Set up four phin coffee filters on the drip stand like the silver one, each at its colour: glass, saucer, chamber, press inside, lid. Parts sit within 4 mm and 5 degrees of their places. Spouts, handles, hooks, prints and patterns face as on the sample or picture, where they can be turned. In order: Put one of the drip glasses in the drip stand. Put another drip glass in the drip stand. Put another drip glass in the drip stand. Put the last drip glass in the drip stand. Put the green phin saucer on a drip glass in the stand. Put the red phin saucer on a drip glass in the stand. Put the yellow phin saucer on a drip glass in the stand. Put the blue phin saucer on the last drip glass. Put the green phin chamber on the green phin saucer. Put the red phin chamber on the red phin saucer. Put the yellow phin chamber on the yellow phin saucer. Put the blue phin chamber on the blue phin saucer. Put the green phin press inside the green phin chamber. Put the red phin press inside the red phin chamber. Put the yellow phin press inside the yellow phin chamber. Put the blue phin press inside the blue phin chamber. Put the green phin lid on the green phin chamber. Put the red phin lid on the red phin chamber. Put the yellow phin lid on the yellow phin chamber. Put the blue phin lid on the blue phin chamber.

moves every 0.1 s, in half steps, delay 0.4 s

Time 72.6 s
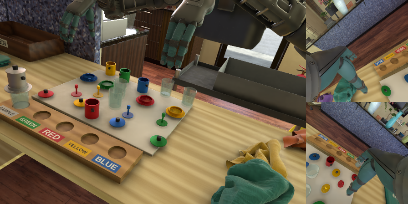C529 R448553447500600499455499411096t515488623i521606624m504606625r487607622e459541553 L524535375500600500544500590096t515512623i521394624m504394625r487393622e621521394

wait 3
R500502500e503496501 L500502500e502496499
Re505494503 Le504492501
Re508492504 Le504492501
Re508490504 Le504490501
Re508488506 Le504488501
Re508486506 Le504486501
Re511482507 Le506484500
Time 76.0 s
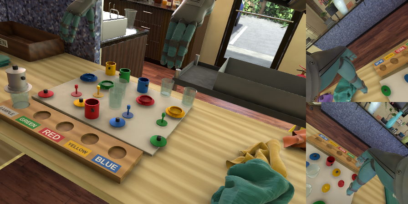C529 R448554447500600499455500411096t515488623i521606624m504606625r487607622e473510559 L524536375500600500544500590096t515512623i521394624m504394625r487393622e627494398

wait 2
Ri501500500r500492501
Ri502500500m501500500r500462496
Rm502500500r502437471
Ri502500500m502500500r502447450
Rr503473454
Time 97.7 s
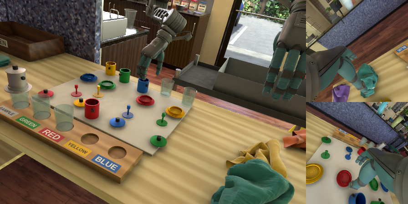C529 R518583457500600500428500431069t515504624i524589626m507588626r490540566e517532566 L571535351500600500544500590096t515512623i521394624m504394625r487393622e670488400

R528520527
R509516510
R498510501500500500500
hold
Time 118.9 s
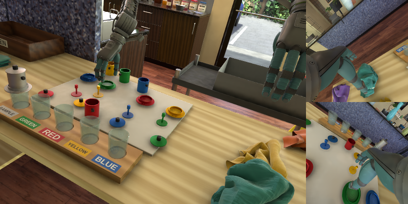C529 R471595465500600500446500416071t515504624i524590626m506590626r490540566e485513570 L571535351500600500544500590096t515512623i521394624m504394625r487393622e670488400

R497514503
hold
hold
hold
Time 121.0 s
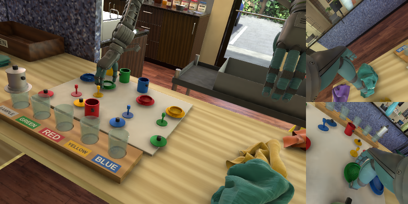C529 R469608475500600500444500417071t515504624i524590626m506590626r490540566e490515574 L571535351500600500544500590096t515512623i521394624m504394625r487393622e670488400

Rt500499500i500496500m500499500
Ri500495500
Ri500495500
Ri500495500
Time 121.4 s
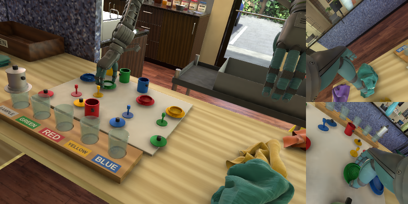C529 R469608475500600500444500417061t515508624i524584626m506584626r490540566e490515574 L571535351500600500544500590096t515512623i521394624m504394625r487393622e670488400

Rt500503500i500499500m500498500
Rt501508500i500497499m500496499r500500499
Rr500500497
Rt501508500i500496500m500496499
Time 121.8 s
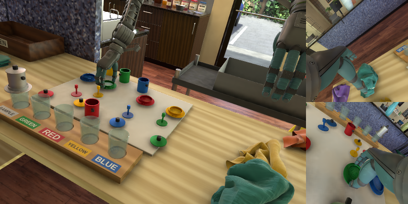C529 R469608474500600500444500417060t515507624i524579626m506583626r490540566e490515574 L571535351500600500544500590096t515512623i521394624m504394625r487393622e670488400

R500500500t500508500i499495500m500496500r500500497
R500494500t500509500i499494500m500496500r500500497
R500480500t501511499i499493499m500496499
R496462495t501512499i499492499m500495499r500500497
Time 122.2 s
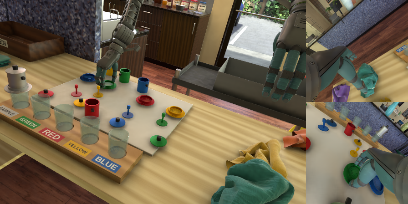C529 R469608475500600500444500417055t515509625i524578625m506580625r490540564e490515574 L571535352500600500544500590096t515512623i521394624m504394625r487393622e670488400

R485446473t501514499i499491499m500495499r500501498
R471436449
R459440425t501516499i499491499m500494499r500501498
R455452414
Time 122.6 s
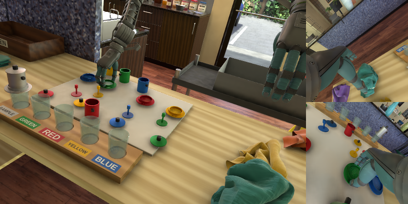C529 R469605475500600500444500417053t515510625i524577625m506578625r490540561e488512575 L571535351500600500544500590096t515512623i521394624m504394625r487393622e670488400

R451464409500502500500
R449470407t501515498r500501498
R450474407
R450476405
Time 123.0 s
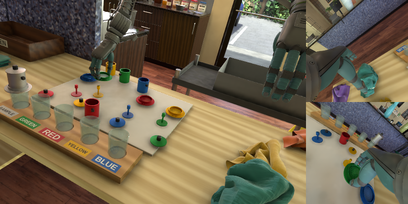C529 R462593462500600500444500417052t515511625i524577626m506578625r490542558e480512566 L571535352500600500544500590096t515512623i521394624m504394625r487393622e670488400

R450480405e487518408
R448482406e490514404
R447484404e495512401
R449488403498502501500e500508397
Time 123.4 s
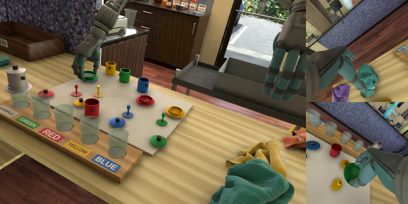C529 R451586442500600500443500418052t515511624i524577626m506578625r490543556e475518548 L571535351500600500544500590096t515512623i521394624m504394625r487393622e670488400

R448492406
R449496407
R457504419501500502500
R467512437
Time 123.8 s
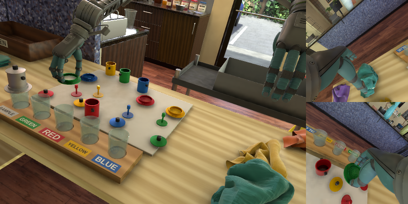C529 R440583421501600500443501418052t515511624i524577626m506578625r490543556e474520526 L571536352500600500544500590096t515512623i521394624m504394625r487393622e670488400

R482518466
R492516490
hold
hold
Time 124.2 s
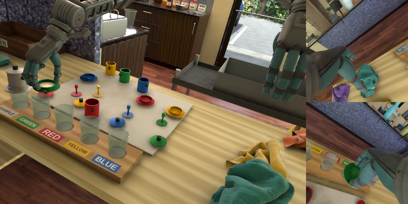C529 R430583403500600500442501418052t515511624i524577626m506578625r490543556e476518504 L571535351500600500544500590096t515512623i521394624m504394625r487393622e670488400

hold
hold
hold
R502506499
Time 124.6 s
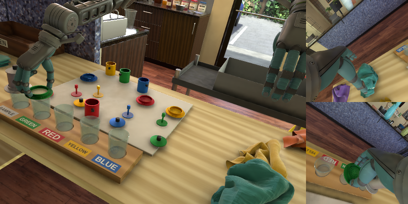C529 R429586400500600500442500418052t515511624i524577626m506578625r490543556e477517501 L571535352500600500544500590096t515512623i521394624m504394625r487393622e670488400

R504514499
R504518499
R502518499
R499512498
R499506498
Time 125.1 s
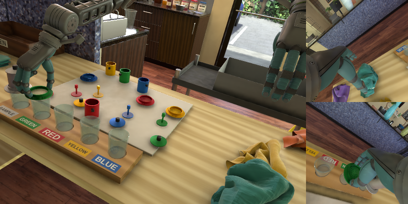C529 R429587400500600500442500418052t515511624i524577626m506578625r490543556e478518501 L571535351500600500544500590096t515512623i521394624m504394625r487393622e670488400

R500502500
hold
hold
Rt501512499i500493499m500496499
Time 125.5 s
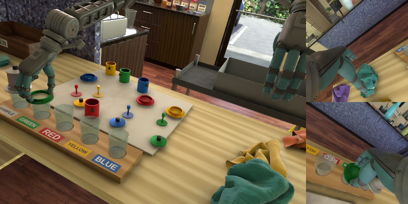C529 R429590400500600500442500418052t515511624i524577626m506578625r490543556e478518500 L571535351500600500544500590096t515512623i521394624m504394625r487393622e670488400

Rt500504500i500498500m500498500
Rt500499500i500501500m500501500
Rt500497500i500503500m500503500
Rt500495500i500505500m500505500
Rt500491500i499513500m500511500r500498504
Rt500494500i499514499m500509500r500499505
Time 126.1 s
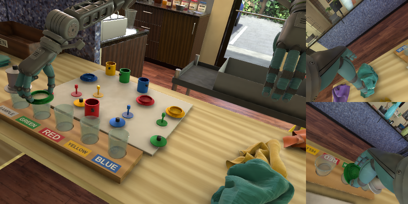C529 R429590400500600500442500418054t514509624i524578626m506579625r490543556e478518500 L571535351500600500544500590096t515512623i521394624m504394625r487393622e670488400

Rt501499500i500507499m500507500r500499505
R500496500i501500500m500501500r500499506
R503482501i500498500r500499505
R510468505t500501500
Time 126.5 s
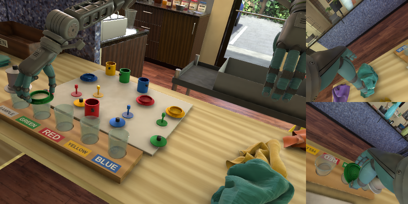C529 R429590400500600500442500418072t514502624i523590626m506589625r490541559e478518500 L571535351500600500544500590096t515512623i521394624m504394625r487393622e670488400

R539470523500498500500i500499500r500500502
R569482543
R588498555500496500500
R592506556499494498500
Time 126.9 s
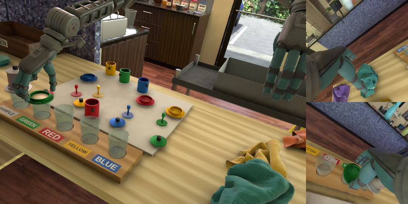C529 R430586400500600500442500418071t515503624i524590625m506590625r490540565e477518502 L571535351500600500544500590096t515512623i521394624m504394625r487393622e670488400

R591510554499494498500
R590512555500494500500e508510569
R590514555502494499500
R590516555501492497500
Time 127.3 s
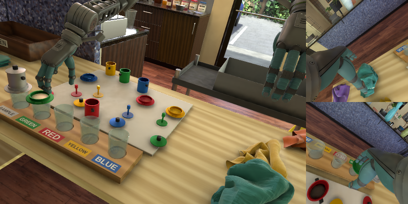C529 R447584411500600500445500417071t515503624i524590625m506590625r490540566e478523520 L571535351500600500544500590096t515512623i521394624m504394625r487393622e670488400

R590520555499492498500
R590522555500494500500
R590522555500494500500
R591524552502494499500
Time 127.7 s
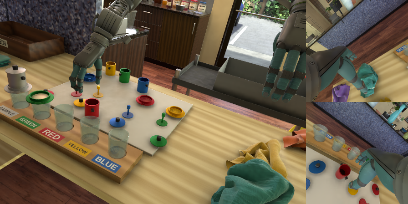C529 R467587423500600500449500414071t515503624i524590625m506590625r490540566e481526534 L571535351500600500544500590096t515512623i521394624m504394625r487393622e670488400

R590526555502494499500
R587526554499494498500
R587528554499494498500
R584532552500494500500e533504537
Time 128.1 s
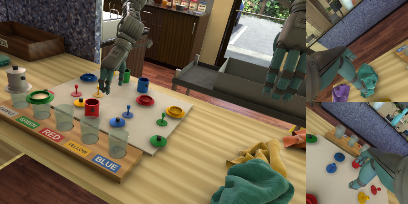C529 R486592435499600500453500412071t515503624i524590625m506590625r490540566e487528546 L571535351500600500544500590096t515512623i521394624m504394625r487393622e670488400

R571534544
R555532533500496500500
R531526517
R510518505
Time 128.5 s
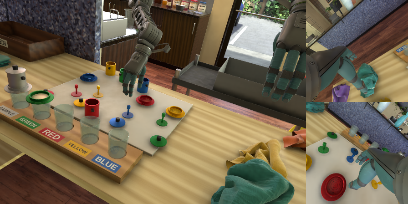C529 R505598446500600500457500410071t515503624i524590625m506590625r490540566e495529555 L571535351500600500544500590096t515512623i521394624m504394625r487393622e670488400

R498508501
hold
hold
hold
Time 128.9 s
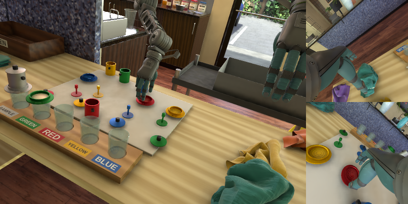C529 R513604451500600500458500409071t515503624i524589625m506590625r490540566e499530558 L571535351500600500544500590096t515512623i521394624m504394625r487393622e670488400

hold
R503504501
R503510503
R503516503
R503518501
R500514500
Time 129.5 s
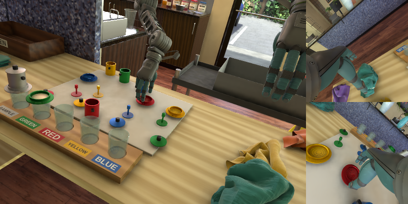C529 R512604451500600500458500409071t515503624i524589625m506590625r490540566e499530558 L571535351500600500544500590096t515512623i521394624m504394625r487393622e670488400

R500510500
hold
R500502500
hold
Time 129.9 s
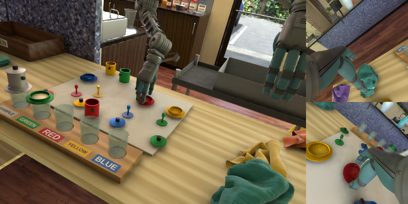C529 R513608452500600500458500409071t515503624i524589625m506590625r490540566e501531558 L571535351500600500544500590096t515512623i521394624m504394625r487393622e670488400

hold
Rt500505500i500494500m500495500
hold
Rt500505500i500494500m500495500
Rt500504500i500495500m500495500
Rt500504500i500495500m500495500
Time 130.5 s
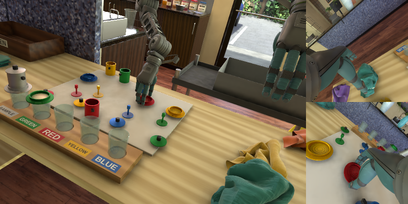C529 R513609451500600500458500409071t515504624i524589625m506590625r490540566e501531558 L571535351500600500544500590096t515512623i521394624m504394625r487393622e670488400

Rt500499500i500495500m501500500
Ri500495500
Rt500504500i500498500m500498500
Rt500509500i499497500m500496500r500500498
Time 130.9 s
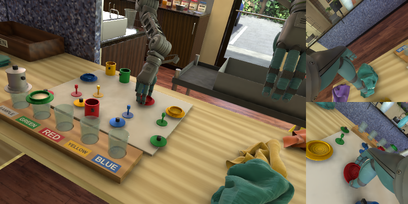C529 R513609451500600500458500409059t515509624i524582625m506584625r490540566e501531558 L571535351500600500544500590096t515512623i521394624m504394625r487393622e670488400

Rr500500497
R500500500m500497499
R500500500r500500497
R500490500t500508499i500497499m500496499
R497470499t501509500i500495500m500497500r500501498
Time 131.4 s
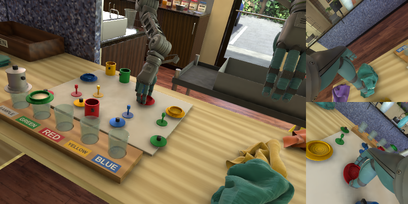C529 R513608451500600500458500409057t515509624i524579625m506583626r490540565e501531558 L571535351500600500544500590096t515512623i521394624m504394625r487393622e670488400

R484454484t501510499i500493499m500495499r500501498
R462448460500502500500
R440448438t501513499i499491499m500494499r500501498
R430456428500502500500t501515498r500501498e459500444
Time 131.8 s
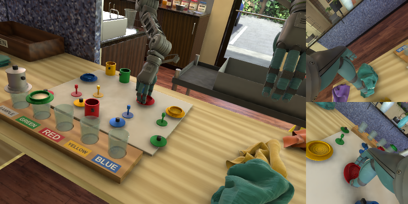C529 R513607452500600500458500409054t515511624i524579625m506581625r490540562e500530558 L571535351500600500544500590096t515512623i521394624m504394625r487393622e670488400

R425464426500504500500e460500437
R424470424t502516498i499491499m500494499r500501497
R424472424500502500500
R424474424500502500500
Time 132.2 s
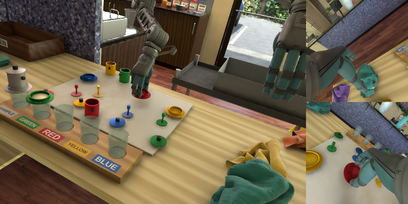C529 R504596442500600500457500410052t515511624i524578625m506579625r490542559e493530550 L571535351500600500544500590096t515512623i521394624m504394625r487393622e670488400

R424476422500504500500
R422478422500504500500
R422480422
R422482422498502501500
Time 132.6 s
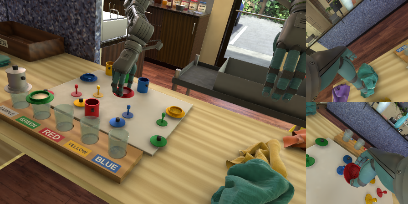C529 R487589426500600500456500410052t515512624i524578625m506579625r490543556e487530536 L571535351500600500544500590096t515512623i521394624m504394625r487393622e670488400

R422484422499504503500
R424488422
R430494428500502500500
R438504440500502500500
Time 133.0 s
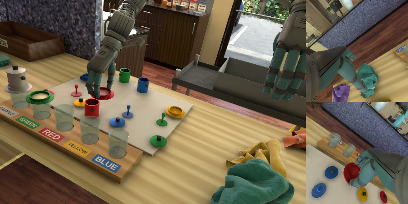C529 R470585409500600500454500411052t515512624i524578625m506579625r490543556e483528519 L571535351500600500544500590096t515512623i521394624m504394625r487393622e670488400

R458512461
R482514485
R497512499
hold
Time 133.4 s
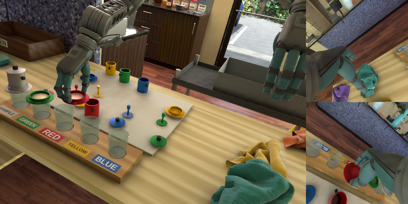C529 R455583392500600500452501412052t515512624i524578625m506579625r490543556e483522500 L571535351500600500544500590096t515512623i521394624m504394625r487393622e670488400

hold
hold
hold
hold
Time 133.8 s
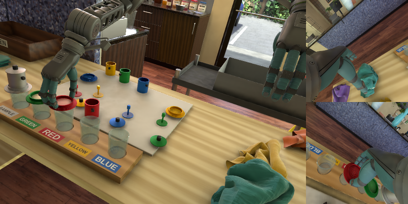C529 R451586389500600500452500412052t515512624i524578625m506579625r490543556e484521497 L571535352500600500544500590096t515512623i521394624m504394625r487393622e670488400

R502506499
R503514501
R503518501
R500518500
R499512498
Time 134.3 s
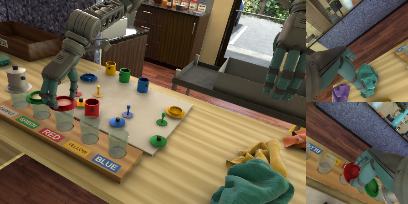C529 R451586389500600500452500412052t515512624i524578625m506579625r490543556e484521497 L571535351500600500544500590096t515512623i521394624m504394625r487393622e670488400

R502506499
hold
R500502500
hold
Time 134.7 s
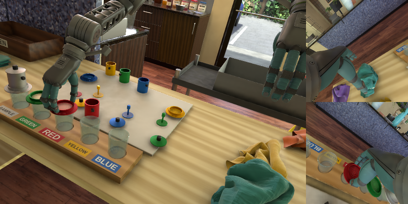C529 R451590389500600500452500412052t515511624i524578625m506579625r490543556e485522496 L571535351500600500544500590096t515512623i521394624m504394625r487393622e670488400

hold
Rt501512499i499493499m500496499
Rt500504500i500498500m500499500
Rt500499500i500501500m500501500
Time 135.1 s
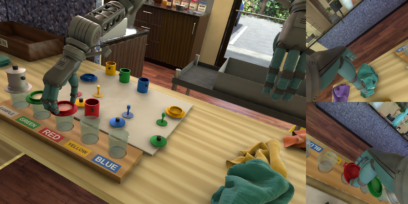C529 R451590389500600500452500412053t515511624i524578625m506579625r490543556e485522496 L571535351500600500544500590096t515512623i521394624m504394625r487393622e670488400

Rt500497500i500503500m500503500
Rt500495500i500505500m500505500
Rt500492500i500512500m500509500r500498504
Rt500495500i500509500m500509500r500497506
Rt500498500i500505500m500508501r500498507
R500496500m500502501r500499506
R503482501r500500504
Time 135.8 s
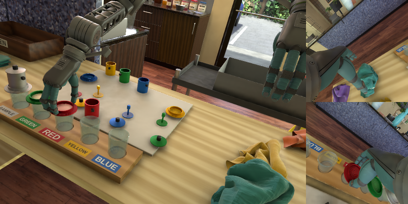C529 R451590389500600500452500412064t515506624i524585626m506584625r490542557e485522496 L571535351500600500544500590096t515512623i521394624m504394625r487393622e670488400

R510470505m500498500
R538468519500498500500e490508539
R568476534500496500500e493518557
R586490543500494500500
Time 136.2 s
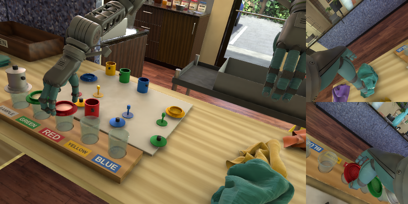C529 R452588389500600500452500412072t515504624i524590626m507591626r490540565e485522497 L571535351500600500544500590096t515512623i521394624m504394625r487393622e670488400

R591500546500492500500
R593504545499492498500
R591506546501492497500
R591510546502492499500
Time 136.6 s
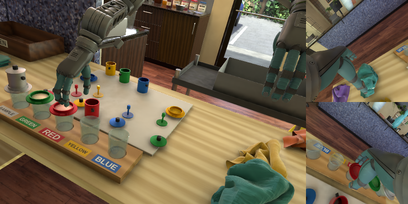C529 R464583396499600500454500411071t515504624i524590626m507590626r490540566e484526507 L571535352500600500544500590096t515512623i521394624m504394625r487393622e670488400

R590512544500492500500
R591514546500492500500
R591514546500492500500
R590516544499492498500
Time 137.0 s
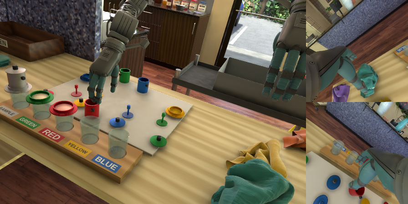C529 R484584405500600500459500409071t515504624i524590626m506590626r490540566e487530519 L571535351500600500544500590096t515512623i521394624m504394625r487393622e670488400

R590518544501492497500e523510532
R590520544502492499500e525510530
R588522545500492500500e529512530
R588524545500492500500
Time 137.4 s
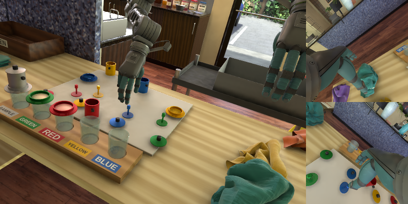C529 R503588415500600499465499406071t515504624i524590626m507590626r490540566e493534528 L571535351500600500544500590096t515512623i521394624m504394625r487393622e670488400

R588526545500492500500
R588530543500492500500
R583534542500494500500
R568540534500496500500
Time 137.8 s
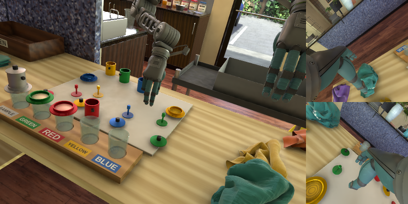C529 R523592425500600500470500405071t515504624i524590626m506590626r490540566e499536535 L571536352500600500544500590096t515512623i521394624m504394625r487393622e670488400

R548542524500496500500
R525530513
R506518504
R500508500
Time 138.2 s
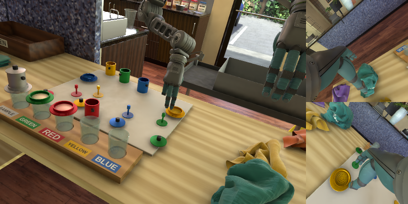C529 R540600434500600500475500403071t515504624i524590626m507590626r490540566e508539540 L571535352500600500544500590096t515512623i521394624m504394625r487393622e670488400

hold
hold
hold
hold
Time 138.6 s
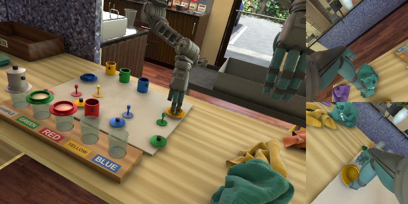C529 R543604436499600500476500403071t515504624i524590626m507590626r490540566e510539541 L571535351500600500544500590096t515512623i521394624m504394625r487393622e670488400

R503504501
R503510503
R503514503
R501516502
R500516500
R500512500
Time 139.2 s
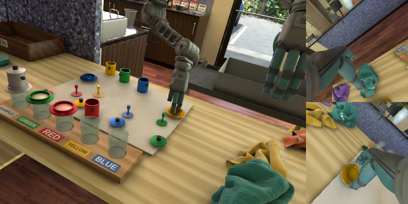C529 R544605436500600500476500403071t515504624i524590626m507590626r490540566e511539541 L571535351500600500544500590096t515512623i521394624m504394625r487393622e670488400

hold
hold
R500500500
hold
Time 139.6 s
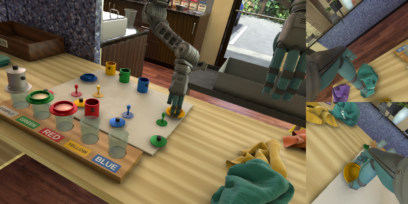C529 R544608436499600500476500403071t515504624i524590626m507590626r490540566e512540541 L571535351500600500544500590096t515512623i521394624m504394625r487393622e670488400

Rt500505500i500496500m500495500
hold
Rt500505500i500495500m500495500
Rt500504500i500495500m500495500
Rt500504500i500495500m500495500
Rt500504500i500495500m500500499
Rt500499500i500495500
